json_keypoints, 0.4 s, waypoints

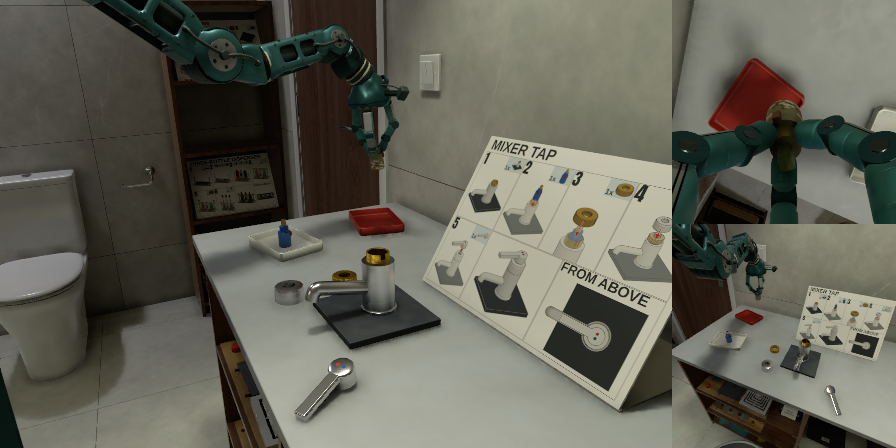R 708 -78 1043, 14 0 -99, -88 46 -13, 15, tips 0 -15 152, 14 8 151, -14 8 151. Camera -126 -830 1229, 65 70 -31, 72 -69 -4
{"arm": {"points": [691.0, -78.0, 1162.0, 723.3, -86.5, 1045.5, 692.6, -70.4, 1041.0], "thumb": [0.0, -14.9, 151.7], "index": [14.4, 8.3, 151.4], "middle": [-13.6, 7.9, 151.4]}}

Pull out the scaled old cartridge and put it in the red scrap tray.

{"arm": {"points": [731.2, 0.9, 1166.9, 761.6, -2.0, 1050.4, 743.0, 4.8, 1047.1], "thumb": [0.0, -1.6, 144.7], "index": [-1.6, -1.7, 142.4], "middle": [3.4, -2.2, 141.4]}}
